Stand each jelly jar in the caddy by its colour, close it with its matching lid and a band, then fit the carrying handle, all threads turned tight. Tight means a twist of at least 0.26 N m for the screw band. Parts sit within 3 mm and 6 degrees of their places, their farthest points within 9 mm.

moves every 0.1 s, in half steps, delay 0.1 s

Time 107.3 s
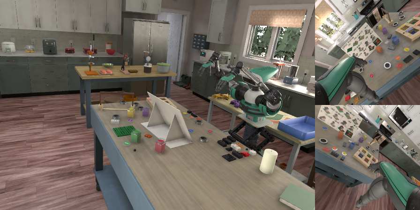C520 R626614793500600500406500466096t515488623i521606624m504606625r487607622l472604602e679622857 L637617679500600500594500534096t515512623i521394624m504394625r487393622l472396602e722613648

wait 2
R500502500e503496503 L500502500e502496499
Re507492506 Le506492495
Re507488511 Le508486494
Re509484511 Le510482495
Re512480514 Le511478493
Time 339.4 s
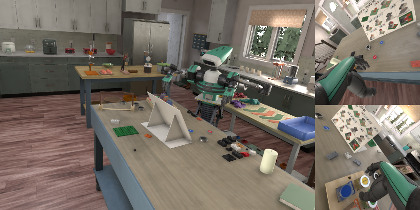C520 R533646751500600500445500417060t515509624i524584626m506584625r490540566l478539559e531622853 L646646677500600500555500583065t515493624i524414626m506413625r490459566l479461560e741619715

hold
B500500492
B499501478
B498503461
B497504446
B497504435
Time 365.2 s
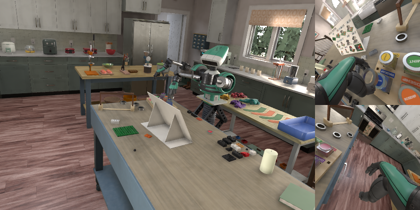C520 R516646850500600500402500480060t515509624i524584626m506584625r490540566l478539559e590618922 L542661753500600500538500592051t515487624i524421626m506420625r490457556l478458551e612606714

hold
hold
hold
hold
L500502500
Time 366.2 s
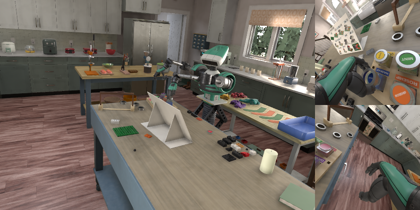C520 R516646850500600500402500480060t515509624i524584626m506584625r490540566l478539559e590617922 L541665755499600500539500592051t515487624i524421626m506420625r490457556l478458551e610607717

L500510500
L500510500
L500510500
L501510501
L501510501
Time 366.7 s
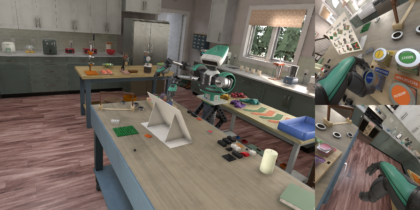C520 R516646850500600500402500480060t515509624i524584626m506584625r490540566l478539559e590617922 L540668755499600500538500592051t515487624i524421626m506420625r490457556l478458551e609609717

L500510500
L500508500
hold
L500500500
L500500500500500500500
hold
L501500499
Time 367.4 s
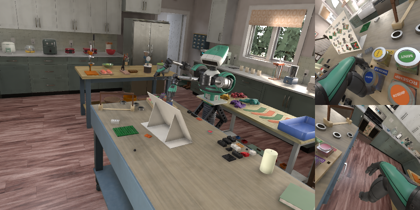C520 R516646850500600500402500480060t515509624i524584626m506584625r490540566l478539559e590617922 L541669755499600500539500592051t515487624i524421626m506420625r490457556l478458551e609610717

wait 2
L501500499500506500500
L501502499500524500500
L499502499500548500500
L499502499500574500500
L499504499500592500500
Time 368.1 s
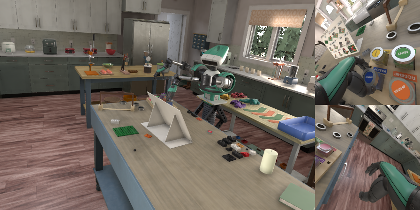C520 R516646850500600500402500480060t515509624i524584626m506584625r490540566l478539559e590617922 L540669755499600500553500585051t516487624i524421626m506420625r490457556l478458551e612609713

L499504499503598500500
L499504499503592500500t500475495i499512498m500512497
L497502500501576501500
L497502500500552500500
L497502500500526500500
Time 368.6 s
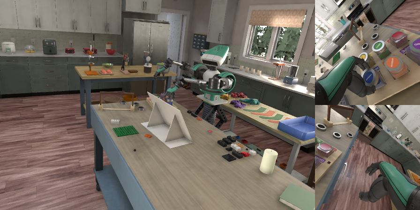C520 R516646850500600500402500480060t515509624i524584626m506584625r490540566l478539559e590617922 L541669755499600501597500524051t516487624i524421625m506421625r490457556l478458551e625612699

hold
hold
hold
L499502499500508500500
L497502500500528500500
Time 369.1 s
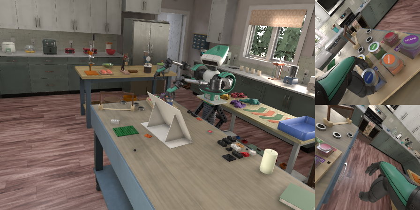C520 R516646850500600500402500480060t515509624i524584626m506584625r490540566l478539559e590617922 L540669755500600501599500513051t515487624i524422625m506421625r490457556l478458551e626613698

L497504500500554500500
L499504501501580499500
L499504501503600500500
L497502500503608500500
L497502500501610501500
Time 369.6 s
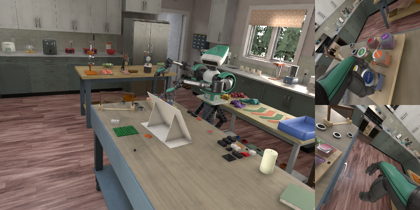C520 R516646850500600500402500480060t515509624i524584626m506584625r490540566l478539559e590617922 L541669755501600501583500445051t515488624i524422625m506421625r490457556l478458551e630618695

L497504503501610501500
L497504503503610500500
L499502504501610499500t499475496i499510499m500510498
L499502504501610499500
L499502504501612499500
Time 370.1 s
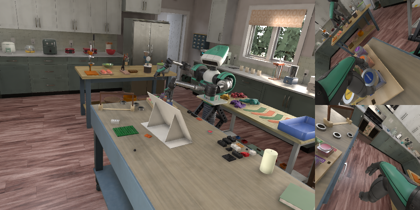C520 R516646850500600500402500480060t515509624i524584626m506584625r490540566l478539559e590617922 L541669755501600500503500400051t516488624i524421625m506421625r490457556l478458551e616627707

L499502504501604499500
L499502504500584500500
L499502504500556500500t498476496
L500502503500528500500
hold
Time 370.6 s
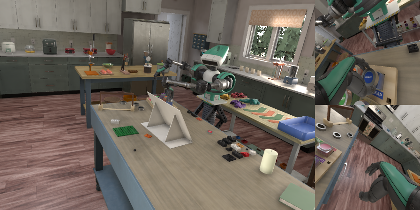C520 R516646850500600500402500480060t515509624i524584626m506584625r490540566l478539559e590617922 L541670755501600500445500416051t516487624i525421625m506421625r490457556l478458551e605625723

hold
L500502503500502497500
hold
L499502504
L499502504500500500500
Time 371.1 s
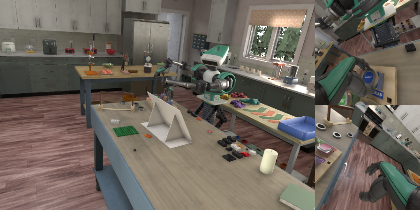C520 R516646850500600500402500480060t515509624i524584626m506584625r490540566l478539559e590617922 L541670755501600500443500418051t515487624i525421625m506421625r490457556l478458551e604625725

L500500500
hold
hold
hold
L500500500
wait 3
L500502503501498501500t499481497i499509499m500509498
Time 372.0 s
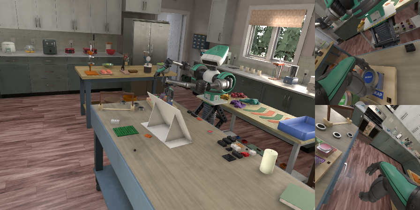C520 R516646850500600500402500480060t515509624i524584626m506584625r490540566l478539559e590617922 L541670755501600500443500418051t515487624i525421626m506420625r490457556l478458551e604625725

L500502506503496503500t500493500i500503500m500503500
L499502504501494501500t500501500i500499500m500499500
L500502503500488500500t500501500i500499500m500499500
L499502501500472500500t500501500i500498500m500498500
L500502500500452500500t500501500i500498500m500497500
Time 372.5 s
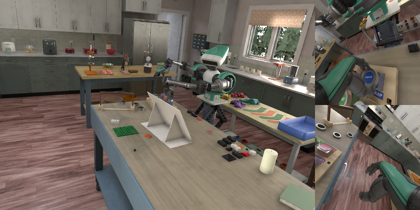C520 R516646850500600500402500480060t515509624i524584626m506584625r490540566l478539559e590617922 L541670756500600500449500414055t515490624i525420626m506419625r490457556l478458551e605626722

L500502500500424500500t500503500i500494500m500495500r500500501l500500501
L501500499500400500500t500506500i499493500m500494500r500500503l500500503e571512409
L503498497501388501500m500495500r500501503l500501503
L503500497501388501500t500502500r500502507l501502505
L501500499501390501500e572484439
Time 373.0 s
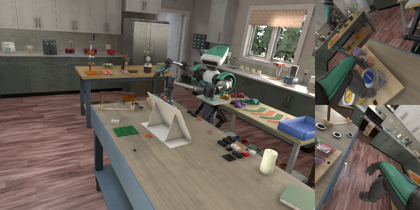C520 R516646850500600500402500480060t515509624i524584626m506584625r490540566l478539559e590618922 L541670755500600499524499403069t515496624i524412626m506412625r490458559l478459554e619629704

L500500500501394501500r500500504l500500502
L501498501501398501500r500500502l500500502
L501500501500402500500t500499500r500500502l501501502
L501500501500400500500l501501503e500508500
L500500500500392500500l501500501e479522515
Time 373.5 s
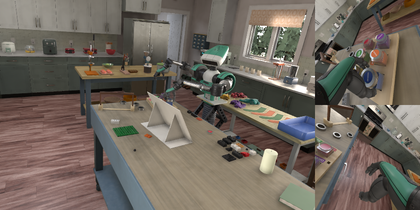C520 R516646850500600500402500480060t515509624i524584626m506584625r490540566l478539559e590617922 L541670755500600500591500459068t515495624i524412626m506412625r490460565l479461558e631623694

L500500500499386501500l500500501
L497496500497386500500
L499498501497398500500t500499500
L500498500497418500500t501488500i499505500m500506499r500500499l500500499
L501500499497446500500t500498500i500501500m500502500r500501500l501500500
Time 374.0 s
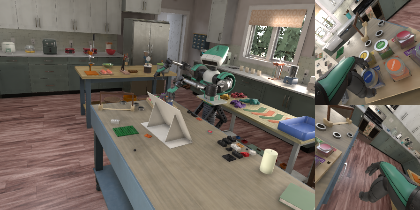C520 R516646850500600500402500480060t515509624i524584626m506584625r490540566l478539559e590618922 L541670756499600500588501548067t515494624i524412626m506412625r490459566l478461560e621625702

L501500499499474499500t500491500i500504500m500505500r500500499l501500500
Lt500503500i500500499m500499501r500500501
hold
Lt500504500i500499500
Lt500496500i500506501m500505500
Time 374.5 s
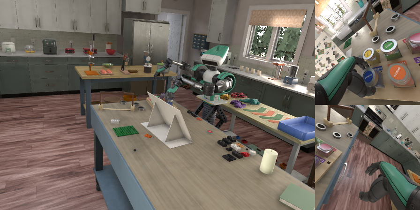C520 R516646850500600500402500480060t515509624i524584626m506584625r490540566l478539559e590618922 L541670755500600500578500563060t515491624i524415625m506415626r490460566l479461559e617626706

L500496500i500506501
L500496500500502500500i500505500m500506499
L500496500500506500500t500499500i500500499m500501500
L501498501500518500500t501480497i499510499m500510498r500500498l500500499
L501498501500532500500t503460489i498520496m500519494r500500497l500500497e520496481
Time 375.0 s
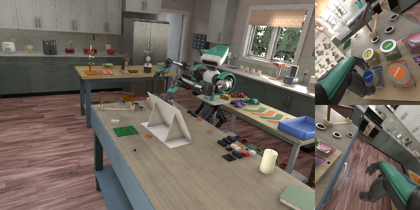C520 R516646850500600500402500480060t515509624i524584626m506584625r490540566l478539559e590618922 L541670755500600499580500560055t515488625i524419625m506419626r490460566l479461559e617626706

L501498501501554499500t505448480i498527494m500526491l501500497
L500498500503578500500t504452483i498525495m500524492r500500497
L500500500503594500500t504456485r500500497l501499497e554502456
L500500500501600501500t503462488i498521496m500520494
L499500501500600500500t502470493i499517498m500516496r500500497l500500498
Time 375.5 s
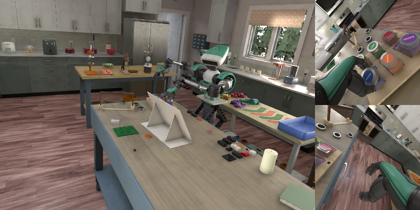C520 R516646850500600500402500480060t515509624i524584626m506584625r490540566l478539559e590617922 L541670755500600500600500503050t515485625i524420625m506420625r490460562l479461555e626626698

L499500501503600500500t501479496i499512499m500512498r500499497l500500498
L499500501503600500500t501485498i499509500m500509499l500500498
L500500503501600501500t500488498i499507499m500506499r500499497l500499498
L500500503501600501500t500490499i499505499m500505499
L500500503500600500500t500489499r500499498l500499499
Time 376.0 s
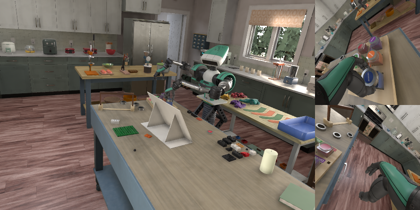C520 R516646850500600500402500480060t515509624i524584626m506584625r490540566l478539559e590617922 L541670756500600500560500420052t515488624i524420625m506421626r490459557l479460552e627630697

L500500503500600500500t501481498i499508499m500508498r500498499l500499500
L500498503500602500500t501471494i499513498m500512497r500499500e434496561
L500498503500602500500t502462490i499518497m500516495
L500498503500602500500l500499500
L501498504500590500500t501466492i498517498m500515496r499499499
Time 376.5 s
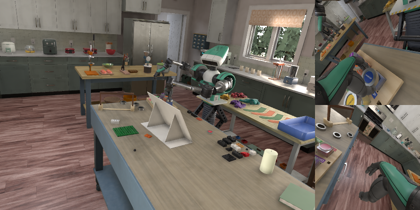C520 R516646850500600500402500480060t515509624i524584626m506584625r490540566l478539559e590618922 L541670755500600500485500401051t516487624i524421625m506421625r490458557l478459552e615631709

L501496504500572500500t500469494i498515498m500514497l500500499
L503496503497546500500t500474495i498513498m500511497
L501498501497522500500t499480497i499510499m500509498
Lt499484498i499507499m500506498
Lt498487499i499506500m500505499
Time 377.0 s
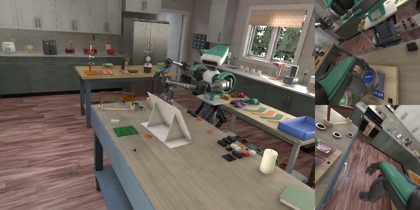C520 R516646850500600500402500480060t515509624i524584626m506584625r490540566l478539559e590618922 L541670756500600501444501417051t516487624i524421626m506421626r489457556l478458551e605628724

hold
Lt499493500i500503500m500503500
L501498501500498500500t501500500i500501500m500501500
L501498501500494500500t500501500i500499500m500499500
L500500500500492500500t500501500i500498500m500498500
L500500500500482500500t500501500i500497500m500497500e513498479
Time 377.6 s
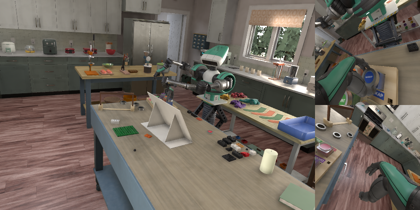C520 R516646850500600500402500480060t515509624i524584626m506584625r490540566l478539559e590618922 L541670756500600500446500416055t516490625i524420626m506420626r489457556l478459551e605628723

L500500500500464500500t500502500i500497500m500497500
L501500499500438500500t500506499i500493499m500492499r500502503l501501503
L501502499500412500500t499506499m500494499r500501503
L501500496500396500500t499503500i500496500r500502506l501502506e573516412
L500498497500390500500t499500500m500499500r500500504
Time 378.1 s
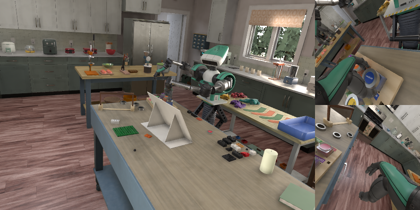C520 R516646850500600500402500480060t515509624i524584626m506584625r490540566l478539559e590617922 L541670756500600499503499400070t515497624i524412625m506412625r490458560l478460554e616631707

L501500499501390501500t500498500r500500503l500500503
L501502501501392501500r500500502l500500502
L500500500501396501500t500499500r500500502e552474458
L500498500500398500500r500500502l501500502
L501500501500398500500r500500502e513494490
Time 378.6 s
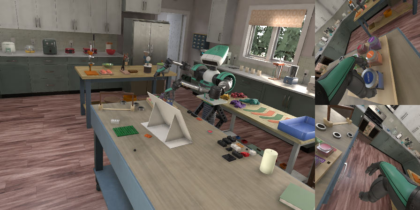C520 R516646850500600500402500480060t515509624i524584626m506584625r490540566l478539559e590617922 L541670756500600500577500436068t515495624i524412626m506412625r490459564l478461558e629629696

L501500501499394501500
L500500500499390501500r500501501
L499498499499390501500
L500498500499396501500t500497500i500503500m500503500
L500498500497414500500t500492500i499502500
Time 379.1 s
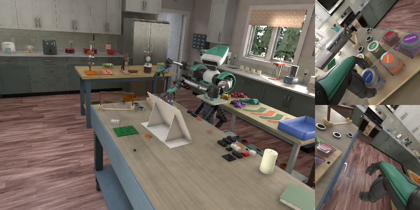C520 R516646850500600500402500480060t515509624i524584626m506584625r490540566l478539559e590617922 L541670756499600500597500524068t515495624i524412626m506412625r490459566l479461559e626627698

L500498500499438499500t500499500i500499500m500501500
L501500499499468499500t499500500i500501500m500501500
L501500499t500502500
L501500499499498499500
L500500500
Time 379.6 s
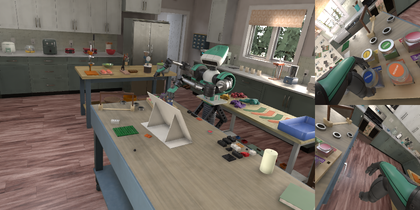C520 R516646850500600500402500480060t515509624i524584626m506584625r490540566l478539559e590617922 L541670756499600500582501557063t515492624i524414626m506414625r490459566l479461559e618628705

hold
Lt500496500i500503500m500504500
L501498501t500495500i500504500m500505500
L501498501500502500500t500495500i500504500m500505500
L501498501500504500500t500495500i500505500m500505500
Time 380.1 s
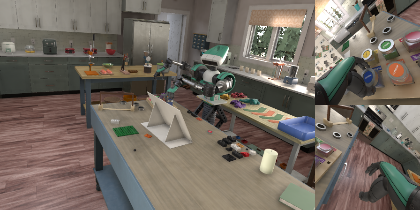C520 R516646850500600500402500480060t515509624i524584626m506584625r490540566l478539559e590617922 L541670756500600499582500557056t515489624i524417626m506418625r490459566l479461559e618628705

L501498501500514500500t500501500i500508500m500500499e509494492
L501498501500532500500t500497500i500501500m500502500
L501500499501552499500t501475496i499510498m500512497r500500498l500500499
L501502499501580499500t503455487i498518496m500521494r500500497l500500497
L501502499503600500500t504448480i497525494m499527491e553502457
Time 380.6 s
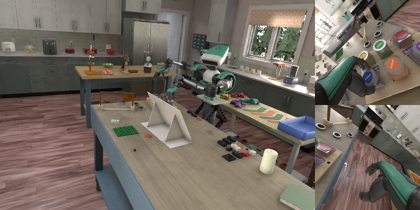C520 R516646850500600500402500480060t515509624i524584626m506584625r490540566l478539559e590617922 L541670756500600499595500532051t516486624i524421625m506419625r490459565l479461559e622627702

L501500499503606500500r500500497l501499497
L500500500503606500500t505448479i498527494m500529491r500500497
L497500500503606500500l501499498
L496500501501602501500r500499497l500500498
L497500503501582501500
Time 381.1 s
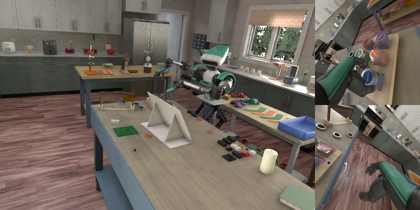C520 R516646850500600500402500480060t515509624i524584626m506584625r490540566l478539559e590618922 L541670756500600500583499444049t516486625i525422625m507420625r490459561l479459555e630629695

L499500504503562500500t504449479i497523494m498526491r500499497l500500498
L499500504503550500500t504450481m498525492r500499497l500499498
L499500504501546501500e474504519
L499500504500546500500t503451481i497522495r500499498l500499498
L499500504500548500500r500499499
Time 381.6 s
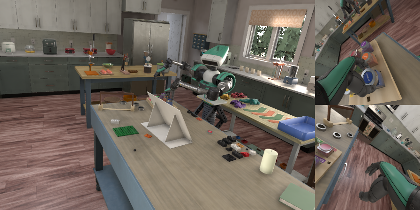C520 R516646850500600500402500480060t515509624i524584626m506584625r490540566l478539559e590618922 L541670755499600500544500410049t517486625i524422625m505421625r490458557l478459552e626632699

L499500504501548499500
L497500506501546499500t503450481i498523495
L497502506501546499500
L500500506500548500500
L500500506500548500500t500450480i498523494
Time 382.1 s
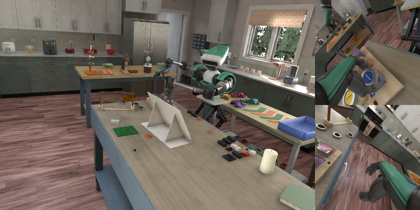C520 R516646850500600500402500480060t515509624i524584626m506584625r490540566l478539559e590617922 L541670755500600500505500400049t519486625i524422625m505421625r490457556l478458551e618633706

L500500506500548500500e465486539
L500500506501548499500t495450481m501523492
L500500506501546499500
L501500501500500500500t490451481
Lt487451481m502521493
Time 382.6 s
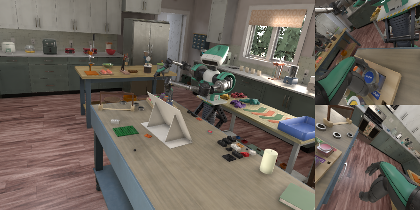C520 R516646850500600500402500480060t515509624i524584626m506584625r490540566l478539559e590617922 L541670756499600500473500404048t526486624i523422625m504424625r490457556l478458551e611630714

hold
R500498500 Lt489451481
L497500503
L499500501500500500500t488451481i499523495
hold
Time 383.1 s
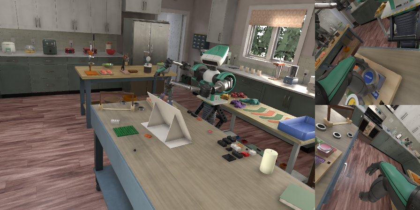C520 R516646850500600500402500480060t515509624i524584626m506584625r490540566l478539559e590617922 L541670755499600500479500402048t523486624i524422625m505422625r490457556l478458551e612631713

hold
hold
hold
L497500503499500499500t493471493i499513498m501513496
L497500503499496499500t499497500i500501500m500501500
Lt500501500i500499500m500499500
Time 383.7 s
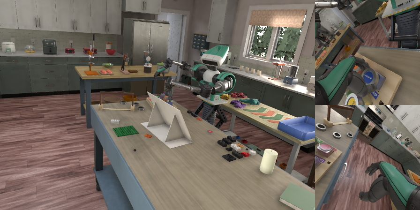C520 R516646850500600500402500480060t515509624i524584626m506584625r490540566l478539559e590617922 L541670755499600500482500402049t522486624i525421625m505421625r490457556l478458551e613631712

Lt500501500i500498500m500499500
Lt499501500i500498500m500498500
Lt499501500i500497500m500497500
Lt496507499i500493500m500493500r500502502l500501501
Lt494510499i499490500m501490500r500502506l501502505
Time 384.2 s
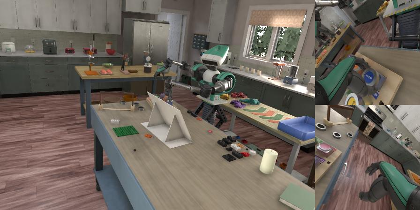C520 R516646850500600500402500480060t515509624i524584626m506584625r490540566l478539559e590617922 L541670755499600500483500401056t522490625i525419625m505419626r490457556l478458551e613631712

Lt494507500i499493500m501493500r500500505l500501504
Lt496501500i499499500m501498500r500501503l500500504
Lr500500502l500501504
Lt499497500r500500502l501501504
L500492500r500500502l501501503
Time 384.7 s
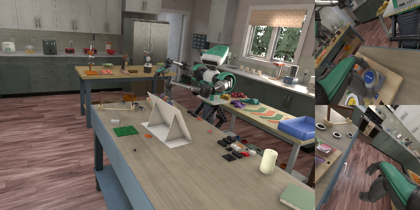C520 R516646850500600500402500480060t515509624i524584626m506584625r490540566l478539559e590617922 L541670755499600500483500402070t515496624i524411626m506411626r490459561l478460556e613631712

L501474501r500500502
L506456492500496500500r500500502
L525452462500486500500r500500502
L544458430500476500500
L557470409501470499500e579496423
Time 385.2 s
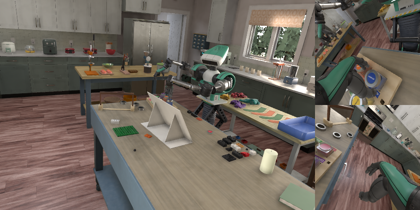C520 R516646850500600500402500480060t515509624i524584626m506584625r490540566l478539559e590617922 L542663753499600500487500401069t515495624i524412626m506411626r490459565l479461559e615629709

L561482402501470499500e586496428
L561490402501468499500e593500435
L559496403501468499500e591502445
L559498403500468500500
L561498402499468499500
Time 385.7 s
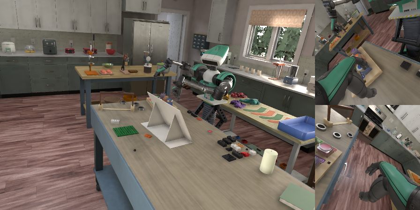C520 R516646850500600500402500480060t515509624i524584626m506584625r490540566l478539559e590617922 L557659729499600500514500401069t515495624i524412626m506411626r490459565l479461559e637629691

L562498401499468499500
L562500401501468499500
L561500402501468499500
L558500402500468500500e581484489
L559500403499470499500
